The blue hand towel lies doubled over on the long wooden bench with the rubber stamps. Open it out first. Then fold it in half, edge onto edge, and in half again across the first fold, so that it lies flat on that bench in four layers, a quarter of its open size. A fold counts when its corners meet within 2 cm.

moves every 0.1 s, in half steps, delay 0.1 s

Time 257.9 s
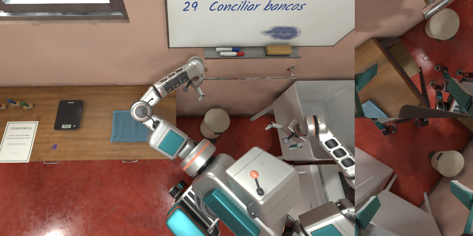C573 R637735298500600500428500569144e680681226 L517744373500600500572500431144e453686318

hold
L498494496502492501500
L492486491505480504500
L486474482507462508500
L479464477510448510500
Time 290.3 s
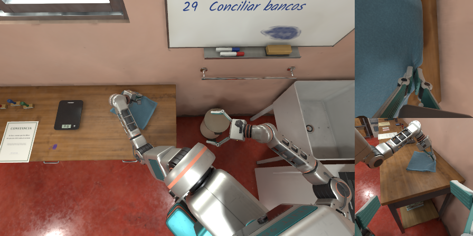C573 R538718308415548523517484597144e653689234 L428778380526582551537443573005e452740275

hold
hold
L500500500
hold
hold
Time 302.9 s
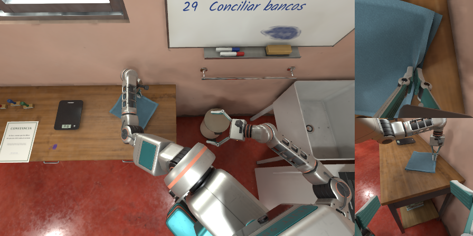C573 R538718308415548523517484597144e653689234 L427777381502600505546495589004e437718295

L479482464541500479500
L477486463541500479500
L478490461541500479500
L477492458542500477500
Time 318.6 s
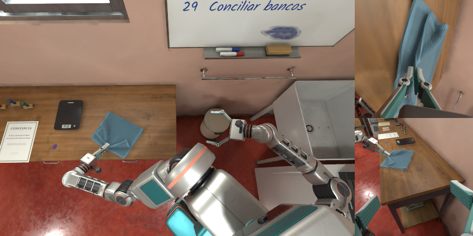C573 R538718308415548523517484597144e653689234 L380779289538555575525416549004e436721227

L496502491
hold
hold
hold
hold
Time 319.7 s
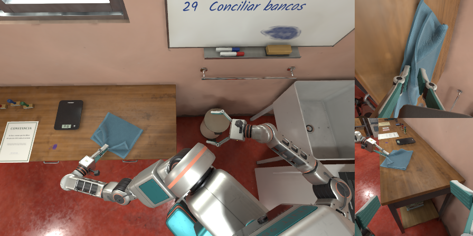C573 R538718308415548523517484597144e653689234 L379779287539554575524416548019e434719228

L492496482497500501500e499498502
L482488466494500503500e496492500
L479468462485500508500e504490475
L484448471476500512500e513486450
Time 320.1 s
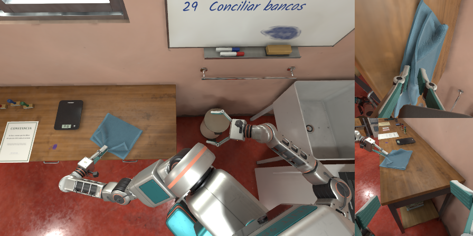C573 R538718308415548523517484597144e653689234 L378778284538555574525417549020e434719229

L492434485469500515500e521484434
L500434496468500517500
L502452501476500512500
hold
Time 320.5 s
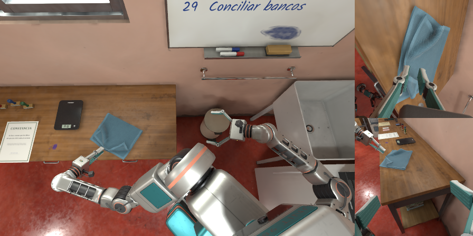C573 R538718308415548523517484597144e653689234 L376768281532570564531428562020e436717220

L502490501495500502500
hold
hold
hold
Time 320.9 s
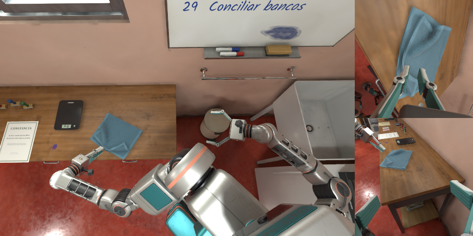C573 R538718308415548523517484597144e653689234 L377766281531573561533431565020e437715217

L511496508488498498493e503502499
L527492517471494496500e505504498
L550488529452492493500e502502501
L566488537438488490500e491494509
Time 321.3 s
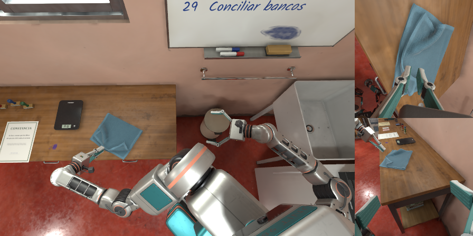C573 R538718308415548523517484597144e653689234 L380765283531579553530439574013e437715217

L579490544429486489500e479490523
L587496549427486488500e464476533
L600510555425486487500e457470547
L605528554427486488500e453468559
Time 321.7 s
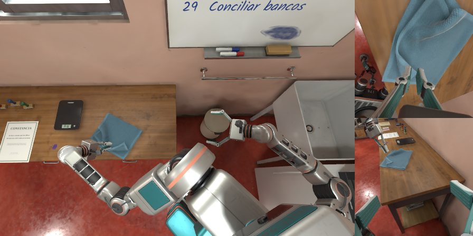C573 R538718308415548523517484597144e653689234 L391764290533591525522466592013e435714219

L589556534443488492500e473494551
L564576507463492494500e497520532
L535570478481496497500e517532507
L515550463
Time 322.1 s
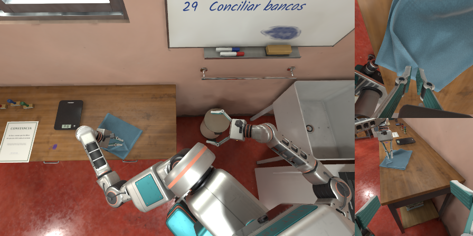C573 R538718308415548523517484597144e653689234 L405774294537593498515496599013e431714227

L504526454
L501512451
L499504447
L499502443
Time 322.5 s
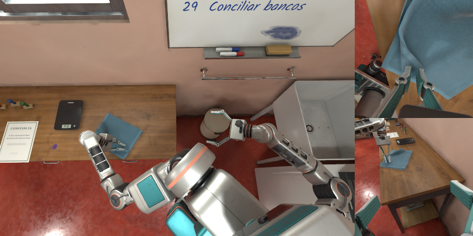C573 R538718308415548523517484597144e653689234 L406777288537593497515497599013e433715224

L499502438e522500459
L501500435e525500457
L500496432e523496456
L498486436e519486456
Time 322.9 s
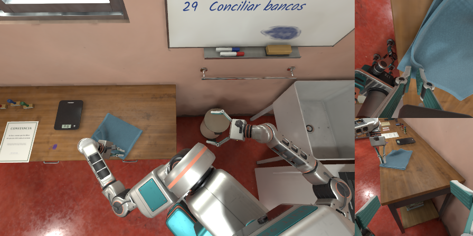C573 R538718308415548523517484597144e653689234 L406778277537593498515496599013e438715215

L485456456501504503500e497464467
L466428484502512505500e474446486
L430424526505526512500e447450531
L397440561508538518500e438472574
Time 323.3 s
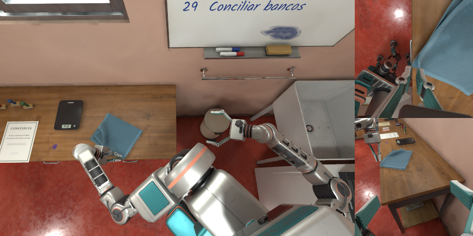C573 R538718308415548523517484597144e653689234 L401769272534594497520496598013e436709212

L376462588510548524500e440500609
L367476601510552528500e451520630
L366490608511556531500e466538645
L367502610512558533500e481548655
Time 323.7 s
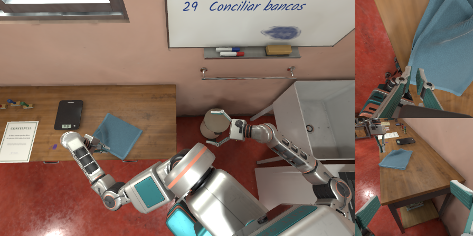C573 R538718308415548523517484597144e653689234 L384764284523597495543494590013e429708225

L370516612513560534500
L377528607513558532500
L406544584509544525500
L436554557506526519500
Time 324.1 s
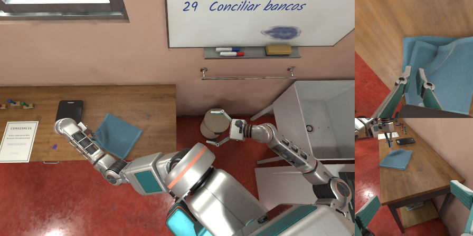C573 R538718308415548523517484597144e653689234 L362767303505600499572497570013e425714254

L467546528503512511500
L484528512
hold
hold
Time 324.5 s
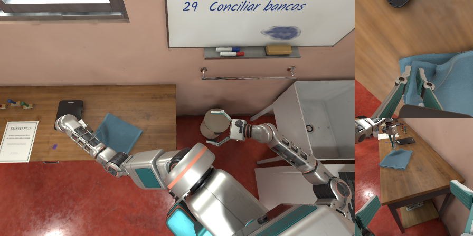C573 R538718308415548523517484597144e653689234 L358773307501600500575500566013e426715259

hold
L500502500
L502504501499500502515
L501506503498500504500
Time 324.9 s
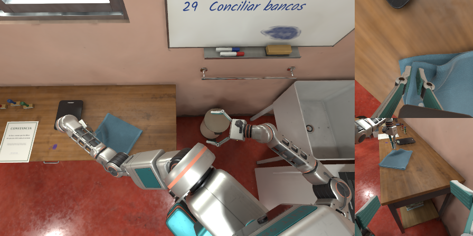C573 R538718308415548523517484597144e653689234 L358773307500600500575500566014e426715259

L503510504495500504500
L503512504495500504500
L503514504
L501514503
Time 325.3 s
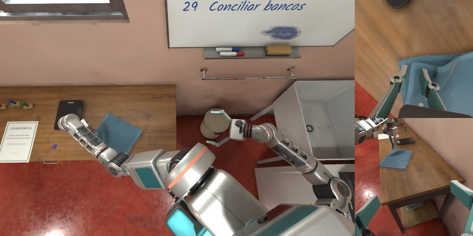C573 R538718308415548523517484597144e653689234 L358774308498600498575503566028e426716259

L502514501
L500514500
L500514500
L500514500
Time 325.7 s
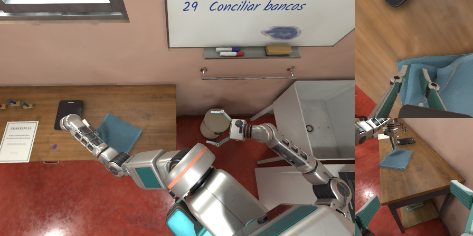C573 R538718308415548523517484597144e653689234 L358777308498600497575503566028e427717259

L500512500
L500512500
L500512500
L500514500
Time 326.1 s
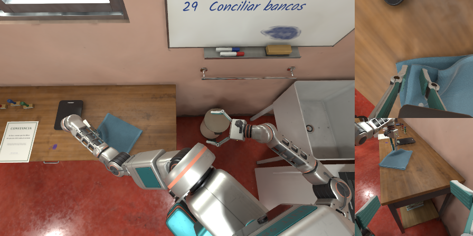C573 R538718308415548523517484597144e653689234 L358779308498600498575503566028e427717259

L500514500
L500514500
L500514500
L500500500
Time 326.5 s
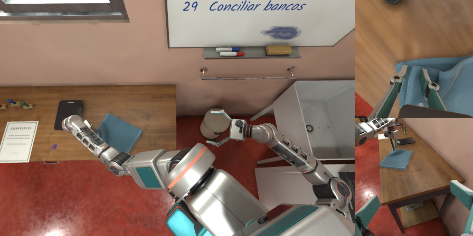C573 R538718308415548523517484597144e653689234 L358780308498600498575503566028e427718259

L500498500
hold
hold
hold
hold
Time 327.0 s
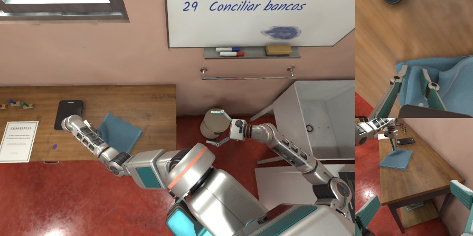C573 R538718308415548523517484597144e653689234 L358780308498600498575503566028e427718259

L500502500499500502472
hold
hold
L500502500500500500500
hold
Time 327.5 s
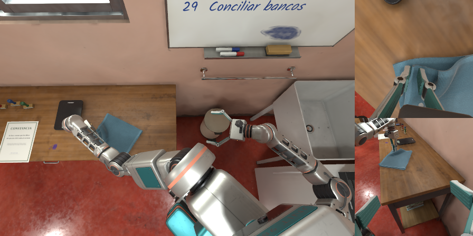C573 R538718308415548523517484597144e653689234 L358780308497600497575504566005e427718259

hold
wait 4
L496494495508496493500
L493488492517490489500
L488484484525486484500
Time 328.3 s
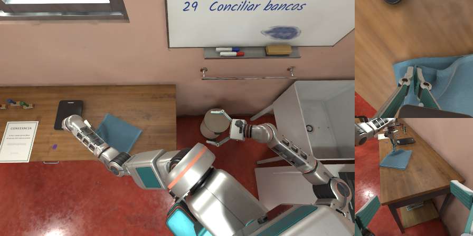C573 R538718308415548523517484597144e653689234 L358780308499600499575502566003e427717259

L487486482530482482500
L486490479532478483500
L484492478534476484500
L484496475533474486500
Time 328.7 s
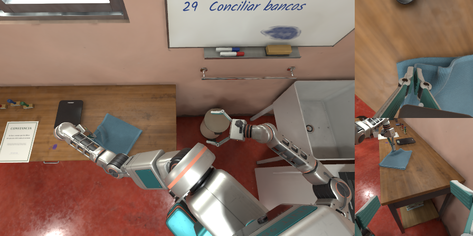C573 R538718308415548523517484597144e653689234 L356778305508599515567484572002e426716256

L485496474532474487500
L485500472533476488500
L485500474533476488500
L485504474532480490500
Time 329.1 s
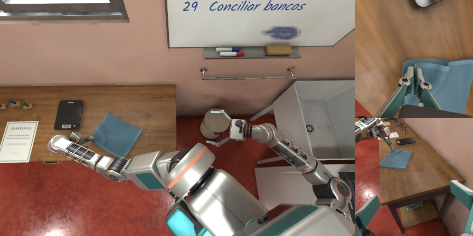C573 R538718308415548523517484597144e653689234 L353777301511593534555466576002e426716251

L487504477530482491500
L491504484521488495500
hold
hold
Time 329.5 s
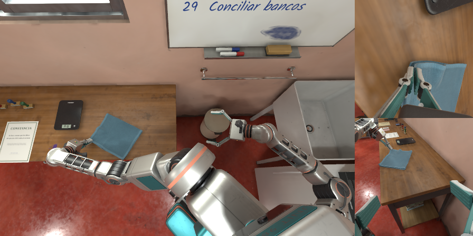C573 R538718308415548523517484597144e653689234 L352778297512587548547452575002e426715249

hold
hold
L498500495
L498502492
L496502491
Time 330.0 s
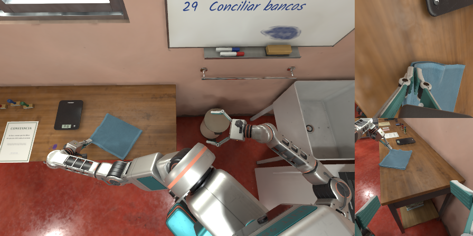C573 R538718308415548523517484597144e653689234 L351778297511586550546451574002e426715248

hold
hold
hold
hold
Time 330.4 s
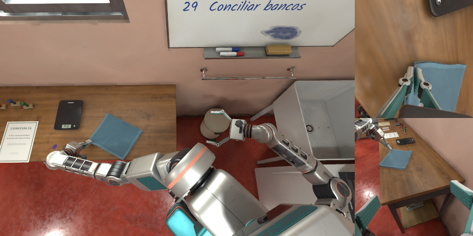C573 R538718308415548523517484597144e653689234 L351778296511586550546451574002e426715248

L500500500500500500513
hold
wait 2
L497494494
L491486484
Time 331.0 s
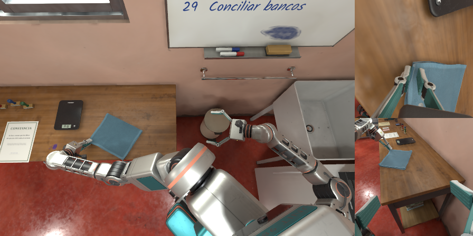C573 R538718308415548523517484597144e653689234 L351778296511586549546451574016e426715248

L490472476497502501500
L495458479492504502500
L505448487482510504500
L510444498471514507500e497494496
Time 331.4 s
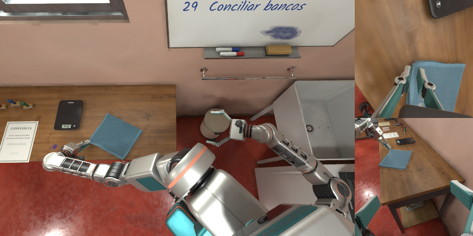C573 R538718308415548523517484597144e653689234 L349775293511587548547452575016e425713247

L514448508466516509500e495492504
L515456510466516509500e494492511
L513468509474512507500
hold
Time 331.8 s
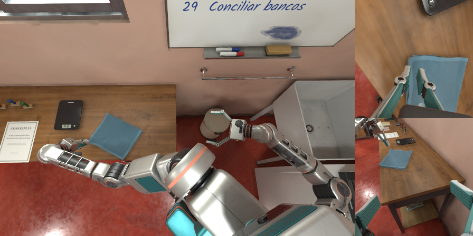C573 R538718308415548523517484597144e653689234 L352765293510595531555469577016e424712247

hold
hold
hold
hold
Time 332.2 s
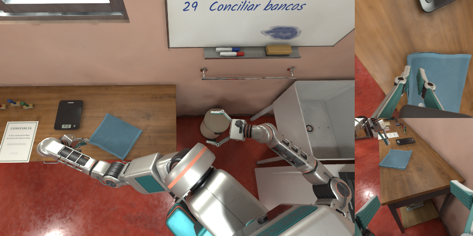C573 R538718308415548523517484597144e653689234 L352764294510596526557473578016e424712247

L526500511496512503540
L555502520492526507540
L594508536484544514540
L621514544480556517540
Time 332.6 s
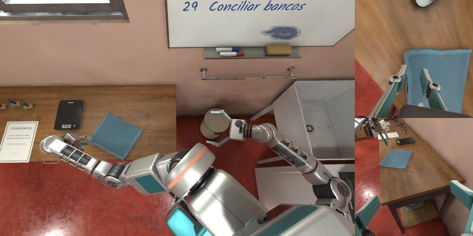C573 R538718308415548523517484597144e653689234 L357764296509597523563477574044e425713246

L638526551476566519540e547560475
L645542552475568516540e547558484
L635564549476564515531e551562498
L617580544480554512500e553562508
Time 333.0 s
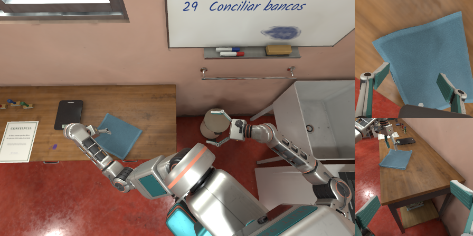C573 R538718308415548523517484597144e653689234 L380770304502600506589495546118e435725241

L580582529486538509500e549556515
L543572516e542544515
L515548506
L504528502
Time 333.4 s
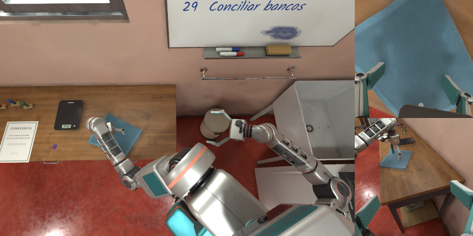C573 R538718308415548523517484597144e653689234 L390781308499600500595501531120e442733243

hold
hold
hold
hold
L506502506500494500500
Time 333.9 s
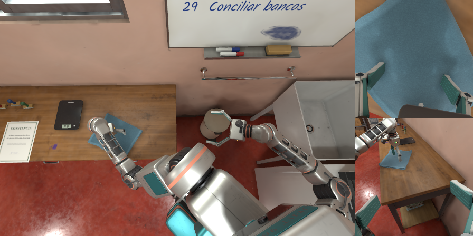C573 R538718308415548523517484597144e653689234 L390783308499600500595501531120e442734244

L514502516500480500500
L523504528500468500500
L529504536500458500500
L530504537500452500500
